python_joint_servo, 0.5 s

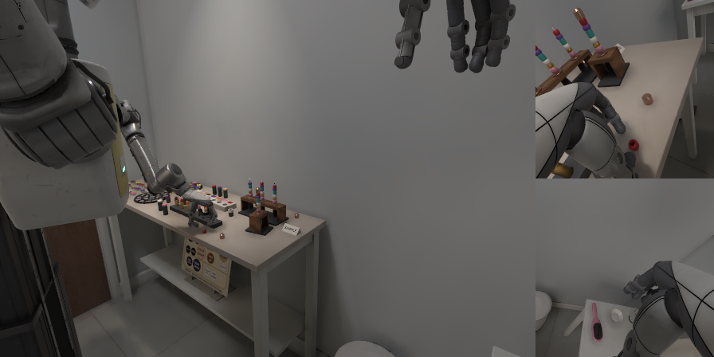R joints 25 125 -6 120 110 -58 34, 499 -454 1338, 0 0 -100, 100 0 0, 104, tips 9 -10 133, 25 112 135, 7 113 135, -11 113 131. L joints 15 89 -82 128 -28 -27 110, 349 325 829, -5 -17 -98, -96 26 0, 16, tips 16 -28 123, 17 -73 124, 7 -47 80, -11 -43 71. Torso joints 788. Base. Camera 169 -697 1298, 39 88 -27, 91 -42 -2
right.servo_j([0.440, 2.190, -0.104, 2.102, 1.927, -1.017, 0.593])
right.gripper.move(0.104)
right.move_thumb(0.009, -0.010, 0.133)
right.move_index(0.025, 0.112, 0.135)
right.move_middle(0.007, 0.113, 0.135)
right.move_ring(-0.011, 0.113, 0.131)
left.servo_j([0.265, 1.550, -1.423, 2.231, -0.494, -0.464, 1.914])
left.gripper.move(0.016)
left.move_thumb(0.016, -0.028, 0.123)
left.move_index(0.017, -0.073, 0.124)
left.move_middle(0.007, -0.047, 0.080)
left.move_ring(-0.011, -0.043, 0.071)
torso.move(0.788)
base.move(0.000, 0.000, 0.000)

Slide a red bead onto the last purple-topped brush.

right.servo_j([0.439, 2.189, -0.103, 2.102, 1.927, -1.017, 0.593])
left.servo_j([0.256, 1.510, -1.420, 2.197, -0.499, -0.468, 1.908])
left.gripper.move(0.013)
left.move_thumb(0.016, -0.031, 0.123)
left.move_index(0.017, -0.070, 0.124)
left.move_ring(-0.011, -0.044, 0.071)
